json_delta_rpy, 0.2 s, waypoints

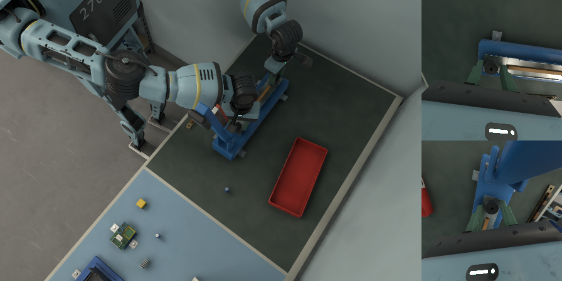R 582 -51 89, 0 -6 -100, -91 -41 3, 37. L 603 181 87, 1 0 -100, -19 -98 0, 38. Base. Camera 773 -463 1055, -23 31 -92, 85 52 -4

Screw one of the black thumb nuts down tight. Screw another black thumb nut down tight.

{"right": {"position": {"x": 0.6, "y": -0.1, "z": -0.5}, "rotation": {"roll": 0.4, "pitch": 1.5, "yaw": 27.5}}, "left": {"position": {"x": -0.4, "y": 0.7, "z": -0.1}, "rotation": {"roll": 0.0, "pitch": 0.0, "yaw": 27.5}}, "base": {"forward": 0.3, "left": -0.1, "turn_left": 0.0}}
